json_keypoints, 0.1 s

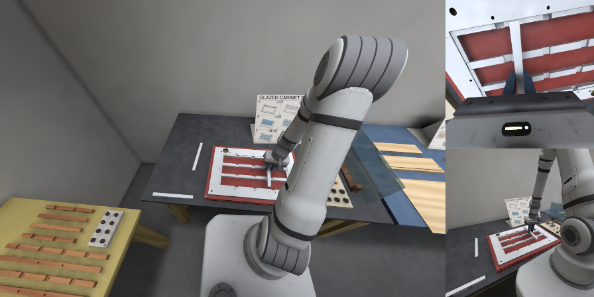R 414 -80 64, 1 10 -99, 14 98 10, 15. Base. Camera 0 152 738, 63 2 -78, 3 -100 0
{"arm": {"points": [413.6, -92.8, 183.0, 411.8, -97.6, 61.8, 416.7, -63.0, 65.4]}, "base": [0.0, 0.0, 0.000]}

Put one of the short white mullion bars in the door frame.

{"arm": {"points": [406.0, -108.0, 171.8, 405.1, -105.5, 51.4, 406.5, -85.7, 53.5]}}
